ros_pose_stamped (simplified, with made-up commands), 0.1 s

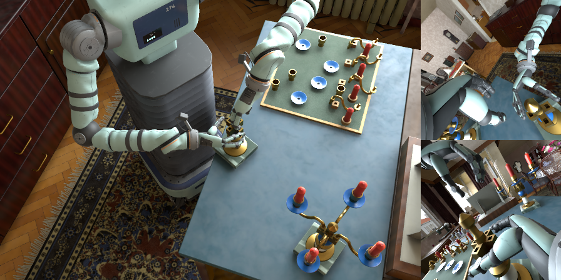R 433 20 156, -15 97 -17, 99 15 0, 80, tips 13 -8 104, 18 83 106, 3 86 105. L 484 21 272, 0 0 -100, -35 94 0, 42, tips 13 -12 105, 20 -67 105, 5 -67 105. Base. Camera 986 -366 1258, -44 24 -87, 57 82 -6
right_pose: {position: {x: 0.4335, y: 0.0196, z: 0.1557}, orientation: {x: -0.498, y: -0.580, z: -0.419, w: 0.489}}
right_gripper: {position: 0.0796}
right_thumb: {thumb_x: 0.0126, thumb_y: -0.0076, thumb_z: 0.1041}
right_index: {index_x: 0.0178, index_y: 0.0827, index_z: 0.1062}
right_middle: {middle_x: 0.0033, middle_y: 0.0864, middle_z: 0.1052}
left_pose: {position: {x: 0.4842, y: 0.0209, z: 0.2722}, orientation: {x: -0.177, y: 0.984, z: 0.001, w: 0.001}}
left_gripper: {position: 0.0424}
left_thumb: {thumb_x: 0.0128, thumb_y: -0.0118, thumb_z: 0.1048}
left_index: {index_x: 0.0203, index_y: -0.0666, index_z: 0.1048}
left_middle: {middle_x: 0.0050, middle_y: -0.0670, middle_z: 0.1050}
base: {forward: 0.0000, left: 0.0000, turn_left: 0.000}

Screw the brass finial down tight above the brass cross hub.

right_pose: {position: {x: 0.4327, y: 0.0261, z: 0.1536}, orientation: {x: -0.498, y: -0.580, z: -0.419, w: 0.489}}
right_gripper: {position: 0.0799}
right_thumb: {thumb_x: 0.0126, thumb_y: -0.0078, thumb_z: 0.1041}
right_index: {index_x: 0.0179, index_y: 0.0864, index_z: 0.1049}
right_middle: {middle_x: 0.0033, middle_y: 0.0856, middle_z: 0.1054}
left_pose: {position: {x: 0.4845, y: 0.0192, z: 0.2729}, orientation: {x: -0.288, y: 0.958, z: -0.003, w: -0.002}}
left_gripper: {position: 0.0422}
base: {forward: 0.0001, left: -0.0001, turn_left: 0.000}
